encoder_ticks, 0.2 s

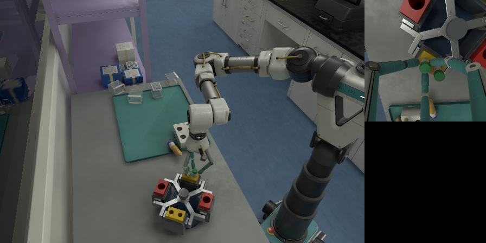R joints 49 67 -57 129 74 -95 114, 444 -315 162, 0 -1 -100, 53 -84 1, 23, tips 0 -19 199, 15 9 199, -16 9 200. Torso joints 445. Base. Camera 955 177 1054, -50 -56 -66, -75 66 1
2609,2815,1400,3513,2894,962,3344,23,0,-19,199,15,9,199,-16,9,200,445,0,0,2048

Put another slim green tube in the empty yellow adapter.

2609,2815,1400,3513,2894,962,3344,29,0,-20,199,18,10,199,-18,10,200,445,0,0,2048
